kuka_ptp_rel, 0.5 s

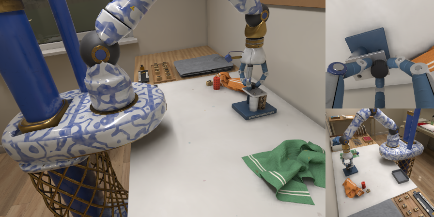R joints -9 45 1 88 -2 47 -40, 576 87 106, 0 -1 -100, 63 77 -1, 32, tips 0 -24 146, 20 12 146, -21 12 146. Torso joints 580. Base. Camera 184 -614 463, 4 87 -49, 98 -12 -13

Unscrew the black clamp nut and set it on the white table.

PTP_REL {A1 -8.85, A2 0.48, A3 -13.00, A4 0.47, A5 12.57, A6 0.01, A7 47.63}
GRIP(41.4)
SET_thumb({thumb_x 0.0, thumb_y -3.7, thumb_z 0.8})
SET_index({index_x 4.1, index_y 1.4, index_z 0.8})
SET_middle({middle_x -5.3, middle_y 3.3, middle_z 0.9})
